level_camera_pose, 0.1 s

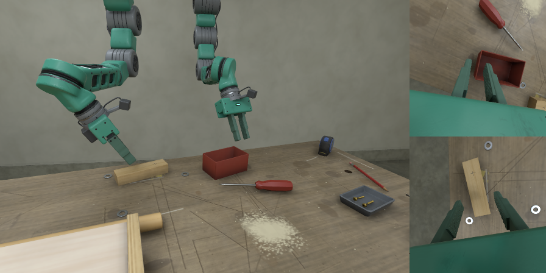R -210 265 572, 42 87 27, 53 0 -85, 66. L 127 252 674, 26 87 -42, -85 0 -52, 26. Base. Camera 1281, 1 34 94, 100 -2 0
R447566393542587527553500415066 L532563419526587458415500448026 B500500500

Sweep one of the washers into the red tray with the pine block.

R447568394542587527553500415066 L531563418526587457414500448026
